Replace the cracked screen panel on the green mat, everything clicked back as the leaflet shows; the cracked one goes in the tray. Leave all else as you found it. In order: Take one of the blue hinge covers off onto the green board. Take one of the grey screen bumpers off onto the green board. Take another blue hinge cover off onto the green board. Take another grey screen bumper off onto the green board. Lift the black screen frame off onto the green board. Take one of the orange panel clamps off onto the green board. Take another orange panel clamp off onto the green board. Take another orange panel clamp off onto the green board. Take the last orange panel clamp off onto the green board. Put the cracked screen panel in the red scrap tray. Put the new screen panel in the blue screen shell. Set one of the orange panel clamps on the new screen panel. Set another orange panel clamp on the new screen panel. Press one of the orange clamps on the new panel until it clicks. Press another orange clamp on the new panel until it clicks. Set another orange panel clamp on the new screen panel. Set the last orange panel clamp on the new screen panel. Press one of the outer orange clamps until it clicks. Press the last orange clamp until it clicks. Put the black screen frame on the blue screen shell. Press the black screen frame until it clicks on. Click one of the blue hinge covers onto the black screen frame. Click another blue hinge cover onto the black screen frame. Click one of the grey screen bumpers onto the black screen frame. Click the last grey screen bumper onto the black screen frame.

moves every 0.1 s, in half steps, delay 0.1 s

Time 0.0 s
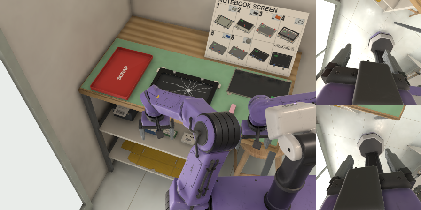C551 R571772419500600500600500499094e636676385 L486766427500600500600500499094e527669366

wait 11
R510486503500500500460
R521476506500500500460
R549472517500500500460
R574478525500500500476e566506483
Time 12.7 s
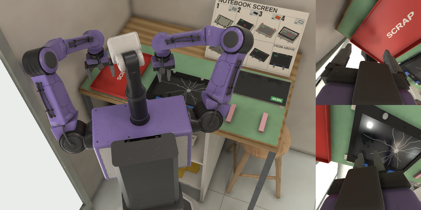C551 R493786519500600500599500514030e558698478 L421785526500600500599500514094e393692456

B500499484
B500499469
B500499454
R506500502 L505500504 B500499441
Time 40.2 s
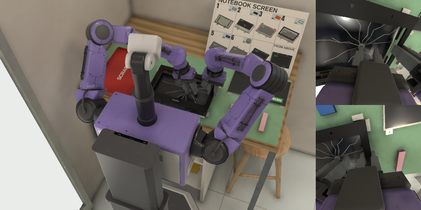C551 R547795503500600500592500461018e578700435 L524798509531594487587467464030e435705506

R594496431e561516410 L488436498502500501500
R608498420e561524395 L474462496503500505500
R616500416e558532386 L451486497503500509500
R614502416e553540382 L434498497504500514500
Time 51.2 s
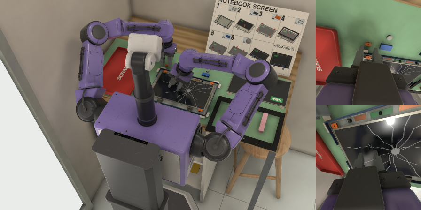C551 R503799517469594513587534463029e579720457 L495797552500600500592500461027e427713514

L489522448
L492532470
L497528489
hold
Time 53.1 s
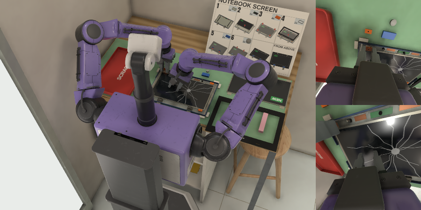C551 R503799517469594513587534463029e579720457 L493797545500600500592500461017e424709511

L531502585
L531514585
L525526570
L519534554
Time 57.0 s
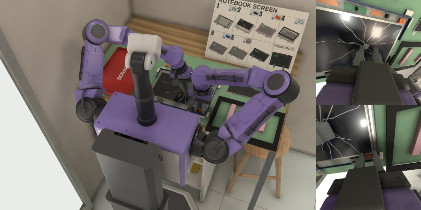C551 R531801484500600500592500461026e589710435 L521799510531594488587466463027e430708510

R500502500500500500474
hold
hold
hold
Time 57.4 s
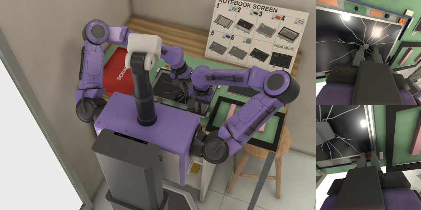C551 R531801483501600501592500461017e589710434 L521799510531594488587467463027e430708510

R500498500
R500490500
R503478505
R508466515
R519468539e504504499
R532478566e503514518
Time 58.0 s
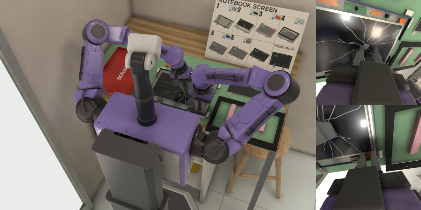C551 R531798484500600501592500461017e589709433 L521799510531594488587466463027e430708510

R545490593e500522534
R554498611e497524545
R559500621500500500500e491526551
R561502623e487528555
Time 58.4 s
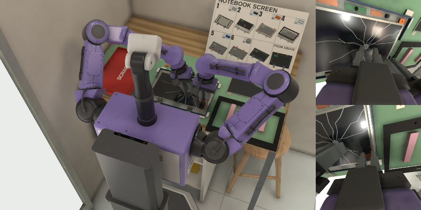C551 R537795496500600500592500461017e589711437 L521799510531594488587466463027e430708510

R561502623e484530558
R559502621e482532559
R555504613e480534559
R551512601e479534554
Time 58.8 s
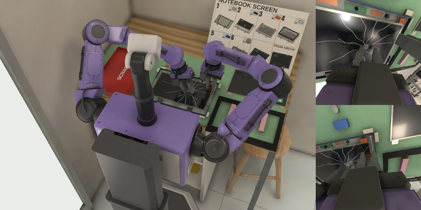C551 R546795515500600499592500461017e587716446 L521799510531594488587466463027e430708510

R541522584e481534549
R533532564e486534540
R522536544
R511534524
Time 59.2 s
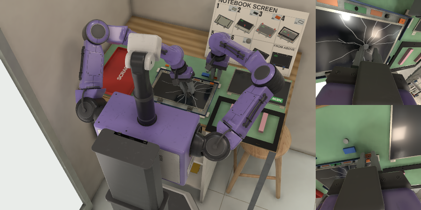C551 R553798529500600499592500461017e584722454 L521799510531594488587466463027e430708510

R507526512
hold
R501508502
hold
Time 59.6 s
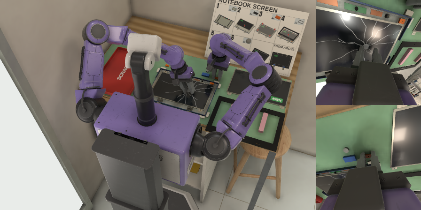C551 R555802532500600500592500461017e583724457 L521799510531594488587466463027e430708510

hold
R501504502500500500510
hold
hold
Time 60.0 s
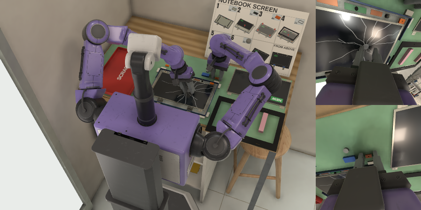C551 R555802532500600500592500461027e583724457 L521799510531594488587466463027e430708510

hold
R500494500
R499480498
R493468489
R481460473
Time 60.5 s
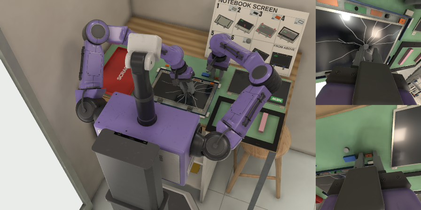C551 R554801532500600500592500461027e583724457 L521799510531594488587466463027e430708510

R471466458
R464480445e512474468
R468502448
R474520461
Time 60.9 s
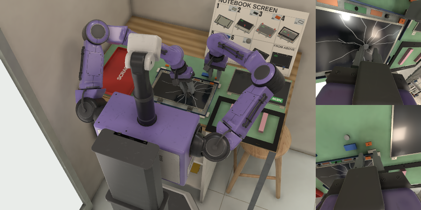C551 R550796525500600501592500461027e583719452 L521799510531594488587466463027e430708510

R484530476
R491530487
R497524495
hold
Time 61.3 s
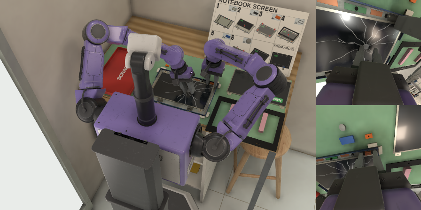C551 R547800521500600500592500461027e585719451 L521799510531594488587466463027e430708510

hold
hold
R501504502500500500473
hold
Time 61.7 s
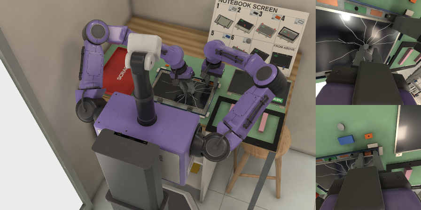C551 R547801521500600500592500461023e585719451 L521799510531594488587466463027e430708510

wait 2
R501502502
R501494502
R501486502
R505474510
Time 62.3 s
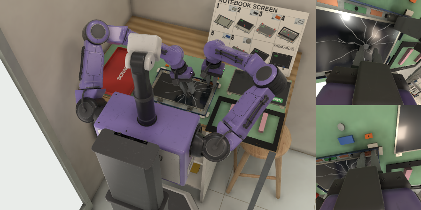C551 R547800521500600500592500461017e585719451 L521799510531594488587466463027e430708510

R512468522
R523474549e490510520
R533486571e483524535
R540502581e480536546
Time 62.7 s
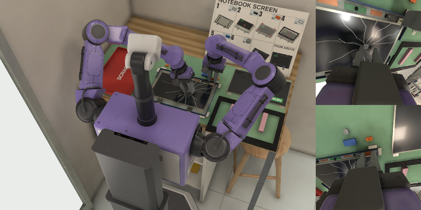C551 R549796525500600500592500461017e584718451 L521799510531594488587466463027e430708510

R540514581
R532526566
R525534549
R516536530
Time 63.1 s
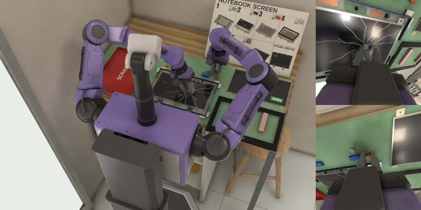C551 R555798537500600500592500461017e580724459 L521799510531594488587466463027e430708510

R509532517
R503522509
hold
hold
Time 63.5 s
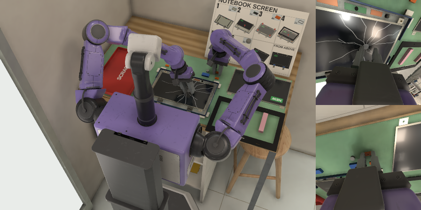C551 R556802540500600500592500461017e579727462 L521799510531594488587466463027e430708510

hold
R502504501499500502510
hold
hold
hold
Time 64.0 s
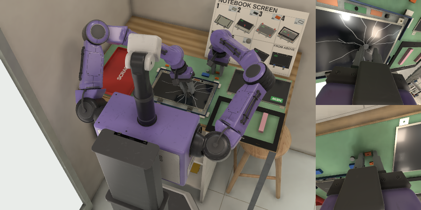C551 R556803540500600500592500461027e579727462 L521799510531594488587466463027e430708510

R499492502500496500500 L501508498498498499500
R499480502500490500500 L501498498498492501500
R496468499499480502500 L496488499497480503500
R491464495497468503500 L492482498496468505500
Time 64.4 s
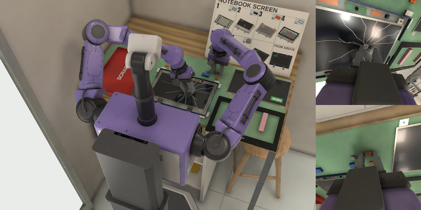C551 R556801540500600500593500463027e579727461 L521799510531594488588467465027e430708510

R484466491497458503500e507500496 L488478498496458505500e500462466
R477470487499452504500 L484476497496452507500e500458460
R473478485499450504500 L481480500498450508500e503458457
R469484484498450506500 L477484499497450510500
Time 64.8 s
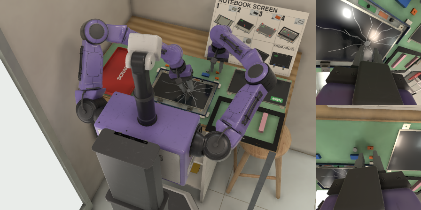C551 R553796538498600499599502485027e580726460 L519795510530595492594469486027e430703505

R468488482496450505500 L475488499497450510500
R466492481496450505500 L474492496495450509500
R466496481499450504500 L472494496497450510500
R465498483499450504500 L472496496497450510500
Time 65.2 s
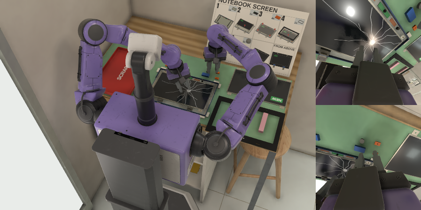C551 R548794536496600497599505512027e581727460 L515794510527596498596474513027e431696498

R465500483499450504500e503512503 L470498495497450510500
R465500483498450506500e503514505 L470498497498450508500
R465500483498450506500e502516507 L470500497498452508500
R465500483498450506500e500512506 L471500498498452508500
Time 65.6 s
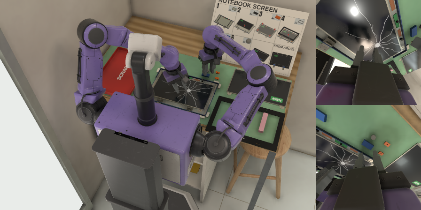C551 R543794533495600495592507539027e581728460 L511793509522598504589478539027e433691489

R466500481497450503500e498512506 L472500496495450509500
R464500481496450505500 L471500498495450509500
R462502480496450505500 L473500498495450509500
R462500480498450506500 L473500498497452510500
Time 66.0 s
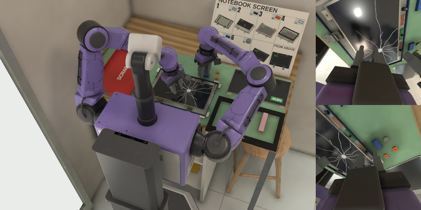C551 R537793530494599492577510562027e581730461 L506793508516598507576483563027e435688482

R462500480499450504500 L473500498497452510500e519490464
R462500480499450504500 L473500498497450510500e518492468
R462500480499450504500 L475500499497450510500
R464502481498452506500 L475502501497450510500
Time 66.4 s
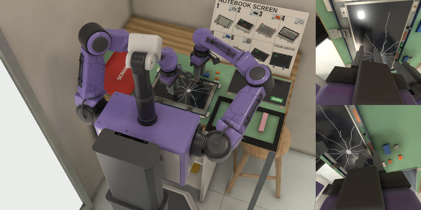C551 R531793527494599489557512581027e580731463 L502793508509599508557488581027e438686476

R470500482499460504500 L481500500498458508500
Re498512506 L487500500
hold
R496500499
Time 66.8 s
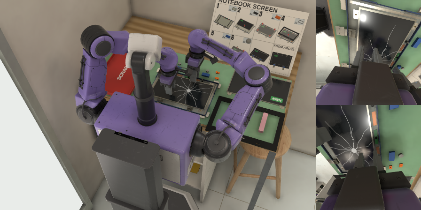C551 R527793524495599487539514591027e579732464 L499793508504600508539491592027e440686471

hold
hold
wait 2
L499500498
R499498498 L499500496
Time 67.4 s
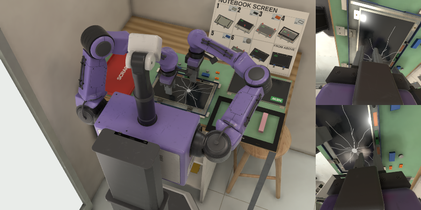C551 R527793524495599487539514591027e579733464 L499793508503600508539491592027e441686471

hold
hold
hold
hold
R500510500500500500517 L500512500500500500540
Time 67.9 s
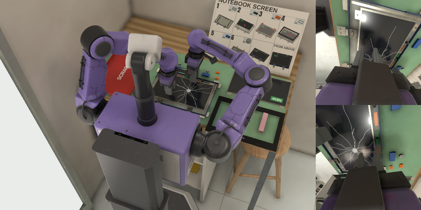C551 R527793524495599487539514591027e579733464 L499793508503600508539491592027e440686470

R500522500 L500522500500500500540
R500534500 L500534500500500500535
R502540501 L500538500
R502536501 L500536500
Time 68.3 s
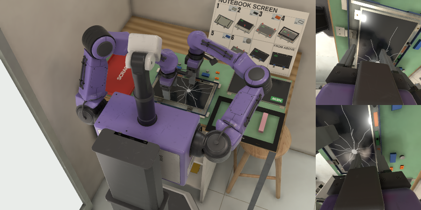C551 R527796524495599487539514591044e580734464 L499796508503600508539491592070e442686471

R501530498 L500528500
L500518500
hold
R499502498 L499504502
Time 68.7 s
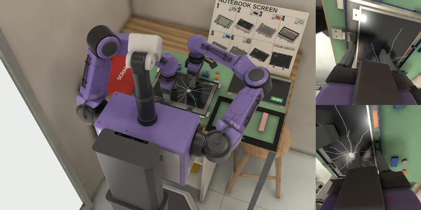C551 R527801524495599487539514591044e580736465 L499801508503600508539491592070e445688473

R497502495 L503500505
R494500492 L504500507
R492500491 L508500509
R492500493
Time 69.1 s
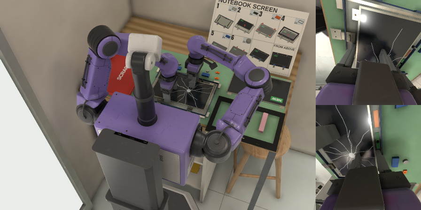C551 R527801524495599488539513591045e580736464 L499801508503600508539492592071e446688473

R492496493498500501500 L506496506
R493484496 L506482506
R494470494497502503500 L506468506502502499500
R495462488498514501500e505482491 L503460511503514497500
